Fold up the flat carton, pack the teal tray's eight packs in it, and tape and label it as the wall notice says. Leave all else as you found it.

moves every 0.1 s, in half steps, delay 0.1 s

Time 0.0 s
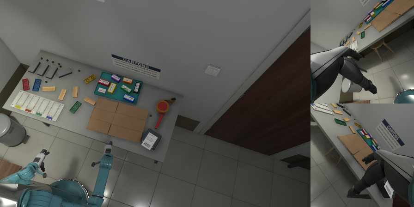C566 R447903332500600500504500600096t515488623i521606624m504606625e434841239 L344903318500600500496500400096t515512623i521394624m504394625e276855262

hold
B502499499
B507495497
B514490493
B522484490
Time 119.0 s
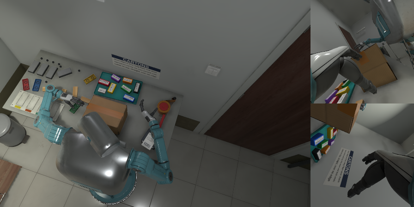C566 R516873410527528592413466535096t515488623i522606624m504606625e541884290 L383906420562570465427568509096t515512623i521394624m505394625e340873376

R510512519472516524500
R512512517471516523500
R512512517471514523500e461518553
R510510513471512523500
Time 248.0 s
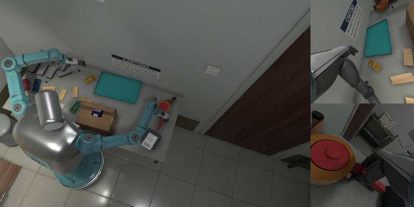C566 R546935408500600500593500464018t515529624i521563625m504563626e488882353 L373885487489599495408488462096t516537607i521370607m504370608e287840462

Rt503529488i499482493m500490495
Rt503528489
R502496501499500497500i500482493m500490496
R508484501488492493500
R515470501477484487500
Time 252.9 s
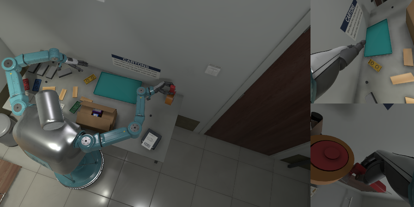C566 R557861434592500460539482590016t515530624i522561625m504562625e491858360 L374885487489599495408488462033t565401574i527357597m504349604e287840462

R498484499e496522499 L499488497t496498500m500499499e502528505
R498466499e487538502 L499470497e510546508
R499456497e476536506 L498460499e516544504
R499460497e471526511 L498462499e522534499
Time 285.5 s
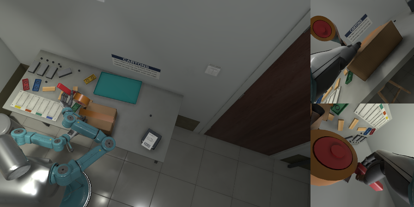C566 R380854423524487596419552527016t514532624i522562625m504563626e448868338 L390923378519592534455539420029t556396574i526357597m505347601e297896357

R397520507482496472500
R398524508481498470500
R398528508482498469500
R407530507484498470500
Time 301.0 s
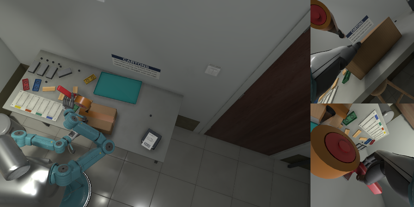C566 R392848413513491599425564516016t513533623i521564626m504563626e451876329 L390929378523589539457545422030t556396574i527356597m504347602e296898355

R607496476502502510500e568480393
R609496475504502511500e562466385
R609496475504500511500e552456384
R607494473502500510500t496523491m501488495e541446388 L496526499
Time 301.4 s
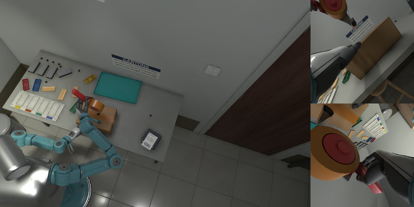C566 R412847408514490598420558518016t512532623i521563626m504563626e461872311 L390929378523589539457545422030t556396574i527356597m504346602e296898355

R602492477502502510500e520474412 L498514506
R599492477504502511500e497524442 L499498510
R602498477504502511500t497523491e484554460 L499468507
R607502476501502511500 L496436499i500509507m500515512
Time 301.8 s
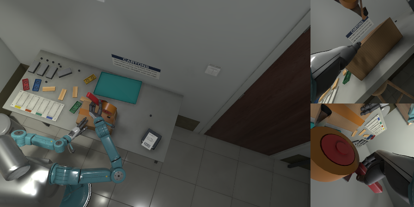C566 R433846402515489598415550519016t512532624i521563625m505563626e466869292 L390928379523590538456544422026t556396574i527361601m505351606e296897356

R607508473499502510500 L472426502492506506500i499501501m499511508
R603516472498504511500t498524491 L443438509493514505500i499491492m499495496
R600528475495504512500 L418460525493520505500i499491492m499487490e407476544
R599536477494504513500 L407476531493524505500i500493493m500487489e385472541
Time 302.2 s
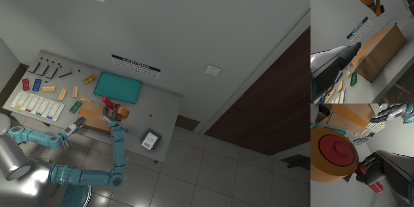C566 R459849396518491598411541520016t512532624i522563625m505563626e461880287 L382914380521592532449538423020t556396574i527362603m505361615e286892363

R599540474493504515500 L403484533495526506500i500496495m500492492e376468531
R597538475491504513500t499524491i499480492 L403486533495524506500m500494493e374464518
R581532480492504512500 L403486536495524503500e374456508
R560524485493504508500 L406488536495524503500
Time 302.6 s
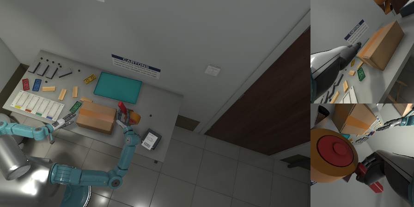C566 R480857391520497598408532520016t512531624i522562625m505562625e461881287 L362910387523594525434534432028t556396574i527357597m505349604e259884368

R533514492t500525490i498482492 L435490526495516503500
R513502498499502502500 Lm500499499
L497500500
L500502500500500500500
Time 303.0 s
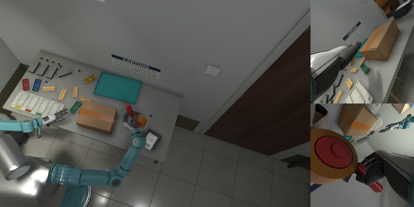C566 R486860389522500598407530521016t513531624i523561625m505562625e461881288 L351908391524595520428531438029t556396574i527357597m504347602e249879368

Rt501526491
hold
hold
B502497500
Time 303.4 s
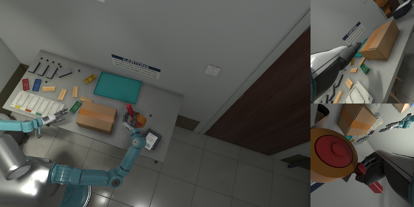C566 R486860390522500598407529521016t515530624i523561625m505561625e461881288 L351908391524595520428531438030t556396574i527357597m505346602e249879367

Rm499492496 B505490499
B508480498
B512472498
B516464497
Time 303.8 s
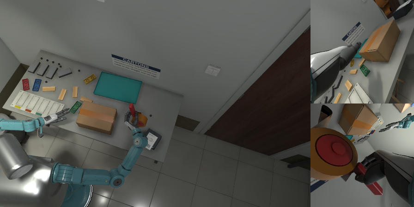C566 R490859391522500598407530521016t515530625i523561625m504560624e465881289 L356908392524595520428531439030t556396574i527357597m505346602e254879369

B519457497
B521451497
B523447496
B524443495
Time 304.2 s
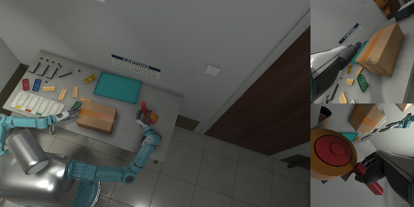C566 R511860395523500597407529522016t515530625i523561625m504560624e485881293 L376909398524595520427531439030t556396574i527357597m505346602e274880375

B526440495
B527438495
B527438495
B526440496
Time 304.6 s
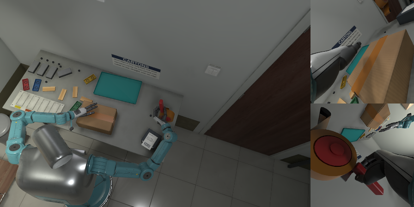C566 R540860400525500597407529523016t515530625i523561625m504560624e513881299 L406909405524595519426531440030t556396574i527357597m505346602e303880384

B525442496
B523445496
Rt500527490m501493498 B522449496
B519455496
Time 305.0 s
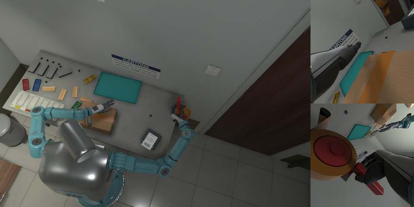C566 R569860405526500597408529525016t515530625i523561625m504560624e540881304 L435909412524595519425531441030t556396574i527357597m505346602e332879392

B516462497
B513470498
B510477498
B507485499
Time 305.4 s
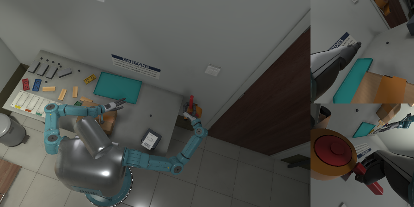C566 R589860408527500596408529525016t515530625i523561625m505560625e559881308 L455909416524595519425531442030t556396574i527357597m505346602e351879398

hold
hold
hold
hold
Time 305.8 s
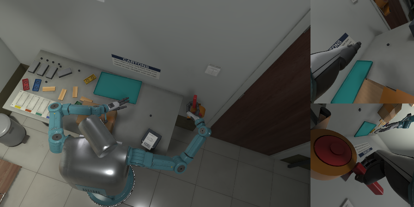C566 R593860409527500596408529526016t516530625i523561625m505560625e563881309 L459909417525595519425531442030t556396574i527357597m505346602e356879399

hold
hold
hold
R475470526495512509500
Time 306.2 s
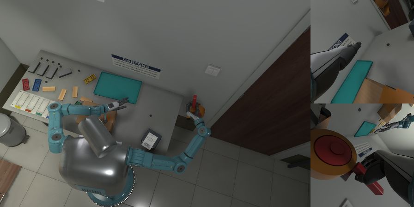C566 R593860409527500596408529526016t516530625i523561625m505560625e563881308 L459909417525595519425531442030t556396574i527357597m505346602e355880399

R450442552494522518500
R434428566497526520500
R436436567501528521500t500526490i497483493m500494498
R439458572511528519500
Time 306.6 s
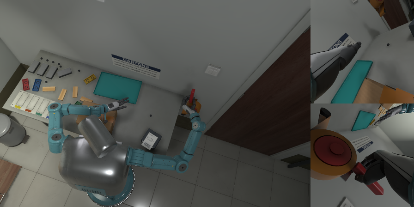C566 R585851418539506592409521537016t516530625i523561625m505560625e566875309 L459909417525595519425531442030t556396574i527357597m505346602e355880399

R441486576522524514500
R450524575530516510500
R461552566532508507500t500527490i499481493
R470558545525500507500
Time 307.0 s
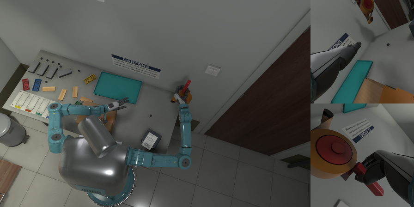C566 R574848433554500584416504554016t516530624i521562625m505561625e568870314 L459909417525595519425531442030t556396574i527357597m505346602e355879399

R479546524516496505500
R483536515513494503500
R485536513510494503500t499526490e525450494
R489536514509494505500e534416496
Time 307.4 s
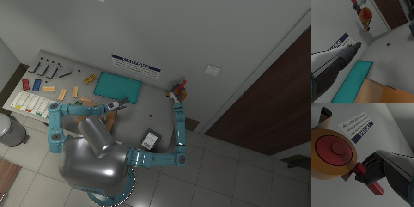C566 R569858440553489584415493552016t515530624i520562625m505561625e564879317 L459908417525595519425531442030t556396574i527357597m505346602e355879399

R488534506509486505500t500524491i500482493e530412503
R487536497507478508500
R478532493502466507500i500483493
R476530492497462508500i499484493
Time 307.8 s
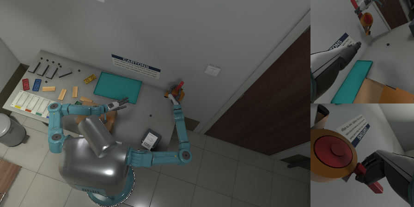C566 R566866442545486588411486543016t514530624i522561625m505561625e569864318 L459909417525595519425531442030t556396574i527357597m505346602e355880399

R480528487491462505500
R485528483486464505500i498485494m499493497
R490520487489474504500t502525491
R495510494
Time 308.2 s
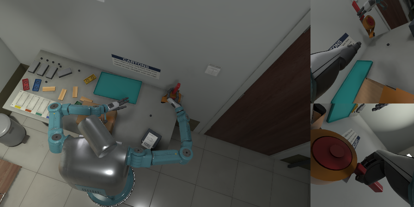C566 R561872440520492598403484519016t514530624i523561625m505561625e570860319 L459909417525595519425531442030t556396574i527357597m505346602e355880399

hold
Rt502526490i498484493
hold
hold
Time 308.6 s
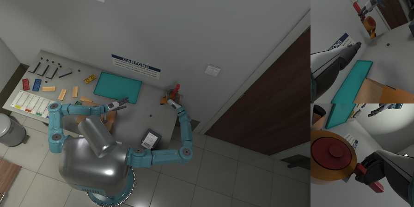C566 R561874439515494599403483514016t514530624i522561625m504561625e570860320 L459909417525595519425531442030t556396574i527357597m505346602e355880399

R497498500
Rt503527489i498483493
hold
R498496499t503528489i499482493m500492497
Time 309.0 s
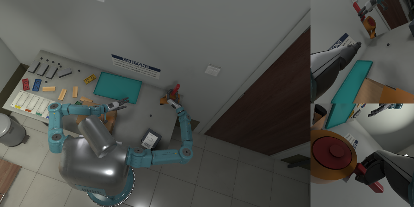C566 R560874439515494599403483514016t514530624i522561625m504561625e570860320 L459909417525595519425531442030t556396574i527357597m505346602e355880399

hold
hold
R500546500
R500588500
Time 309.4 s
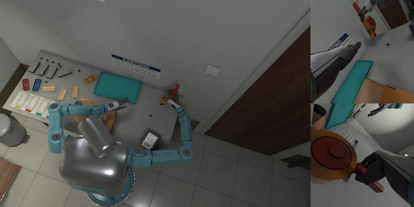C566 R560874439515494599403483514016t514530624i523561625m504561625e570861320 L459909417525595519425531442030t556396574i527357597m505346602e355880399

R500588500
R497556500500498497500t503527490i497483493
R487524500497488488500
R478502503494478478500
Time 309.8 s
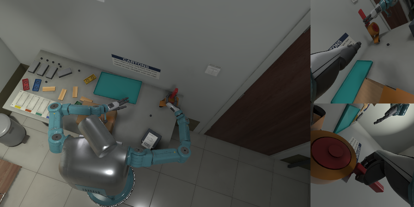C566 R560890439515494599402483513016t515530624i523561625m504561625e568867323 L459909417525595519425531442030t556396574i527357597m505346602e355880399

R474490505492474474500
R471490505494472472500
R472490504494472472500
R472492504494472472500m501494498
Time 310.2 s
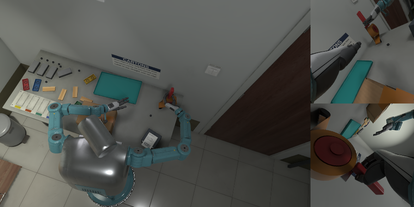C566 R554890440496497600400501496016t516530624i521561625m504561625e568865328 L459909417525595519425531442030t556396574i527357597m505346602e355880399

R473494502494472472500
R474496500494472472500
R473500499494472472500
R474504498494472472500
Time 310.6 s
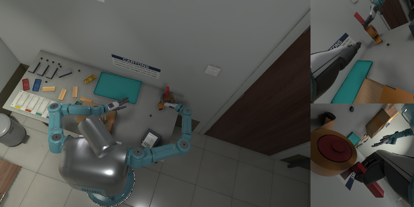C566 R547889440475504597405520475016t518530624i521562625m505560625e567861334 L459909417525595519425531442030t556396574i527357597m505346602e355880399

R474506495494474472500t498526490m500496499e494480531
R475510493494474472500e494478531
R476510494494472472500
R478512493495472471500t495526490
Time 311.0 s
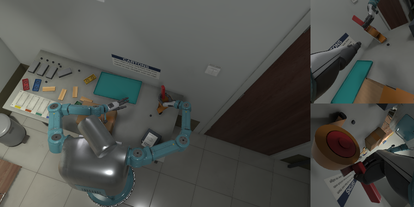C566 R541890439458514590418536456015t520530624i521563625m504559625e566858340 L459908417525595519425531442030t556396574i527357597m505346602e355879399

R479512491495472471500
R479512489495472471500t494525490m500497498
R480514490495472474500
R481518488495472474500
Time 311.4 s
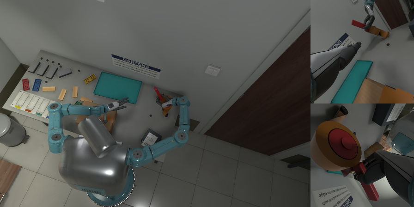C566 R536893437445528578438549439016t519530624i521563625m504559625e564855346 L459909417525595519425531442030t556396574i527357597m505346602e355880399

R484522488496474472500t494525491
R483520487496472472500
R485522483494472472500
R488522486495472474500
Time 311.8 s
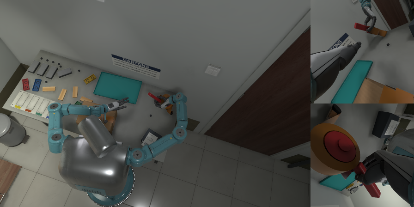C566 R531899433437545563465556425016t515530624i521562625m504561625e560852352 L459909417525595519425531442030t556396574i527357597m505346602e355879399

R491524483495472474500
R493524482496472472500
R495526481495472471500
R495526481494472472500
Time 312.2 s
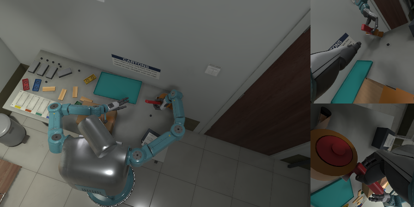C566 R530904429436558550490558419016t514531624i521562625m504562625e559851355 L459909417525595519425531442030t556396574i527357597m505346602e355879399

R496528482495474474500
R499530482495472474500
R502530481496472472500
R503530480495472471500
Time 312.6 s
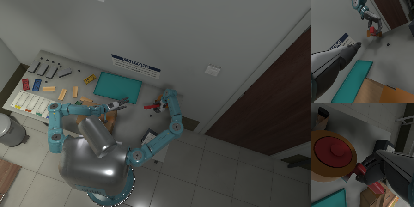C566 R529911424440572534518553417016t513530624i521562625m504562625e556850359 L459909417525595519425531442030t556396574i527357597m505346602e355879399

R506528479494474472500t500525490m501493498
R509528482495474474500
R510530480495472474500
R512530481495472474500e491494511
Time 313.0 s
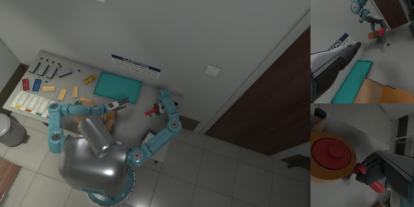C566 R531918420451585520544544421016t513530624i521562625m505562625e554850361 L459909417525595519425531442030t556396574i527357597m505346602e355879399

R513528483495472474500t502525490
R513526483495472474500
R516526482494472472500
R518526483496472472500
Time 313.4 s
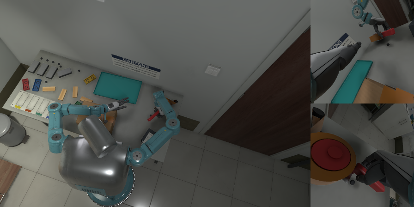C566 R534925415466594507567530432016t513531624i521561625m505562625e552849364 L459909417525595519425531442030t556396574i527357597m505346602e355880399

R518526483496472472500t503526490
R521526483495474474500
R519524485495474474500
R518522486496474476500
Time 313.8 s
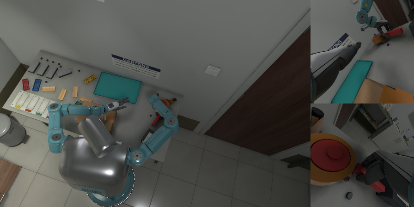C566 R539931411485599498583511446016t513530624i521561625m505562625e550850366 L459909417525595519425531442030t556396574i527357597m505346602e355880399

R512514491497484485500
R505504496499494494500
Rt504526490
hold
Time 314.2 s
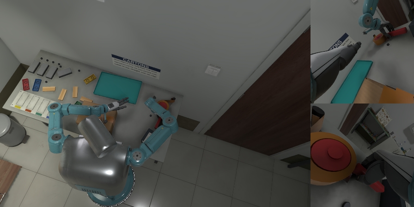C566 R542935409498600494590500457016t513530624i521561625m505562625e549851367 L459909417525595519425531442030t556396574i527357597m505346602e355880399

R500500500t503520493i499487495m499494498
Rt501507498i500496498m500498499
Rt500499500i500501500m500501500
Rt500499500i500502500m501502500
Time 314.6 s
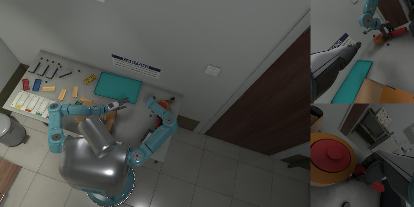C566 R542935409498600495590500457017t513529624i522561624m505562625e549851367 L459909417525595519425531442030t556396574i527357597m505346602e355880399

Rt500499500i500502500m500502500
Rt500499500i500502500m500503500
Rt501495500i500506500m500506500
Rt502492500i500510501m500509500
Ri500508501m499507500
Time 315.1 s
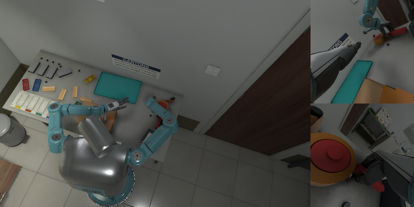C566 R542935409497600495590500457027t513525624i522567625m505568625e549851367 L459909417525595519425531442030t556396574i527357597m505346602e355880399

hold
Rt501499500
hold
R500494500
R500464500
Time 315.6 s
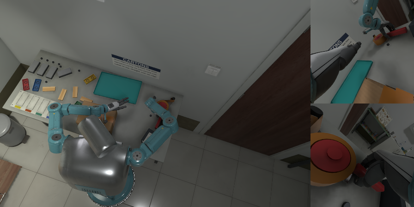C566 R542935409497600495590500457038t515520624i522573626m504573626e549851367 L459909417525595519425531442030t556396574i527357597m505346602e355880399

R498430499
R498414499
R500418500
R502450501
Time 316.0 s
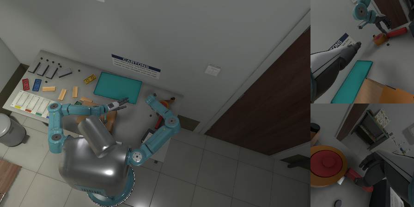C566 R542918409497600495590500457038t515520624i522573626m504573626e552843364 L459908417525595519425531442030t556396574i527357597m505346602e355880399

R500482500
hold
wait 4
R502502501
hold
